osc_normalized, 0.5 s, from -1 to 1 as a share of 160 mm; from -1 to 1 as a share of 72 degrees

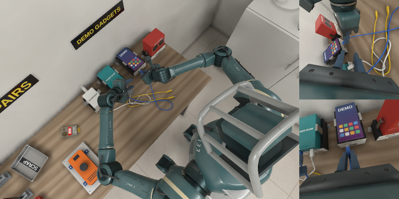R 568 -111 52, 65 1 -76, 2 -100 0, 11. L 556 -8 100, 15 -78 -61, -55 45 -70, 27. Base. Camera 170 222 1053, 25 -23 -94, -73 -69 -3

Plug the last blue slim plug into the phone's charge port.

[0.035, -0.005, 0.011, 0.000, 0.000, 0.000, 1.00, 0.000, 0.000, 0.000, 0.000, 0.000, 0.000, 0.51, 0.000, 0.000, 0.000]
